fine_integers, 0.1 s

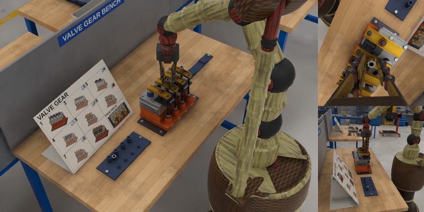R 516 -3 230, 1 0 -100, 73 68 0, 25. Base. Camera -424 941 1451, 50 -47 -72, -70 -71 -2
51565,-257,22992,12579,28728,36,2523,0,0,0

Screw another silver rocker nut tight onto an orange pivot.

51546,-201,23024,12575,28723,44,924,20,-15,-1
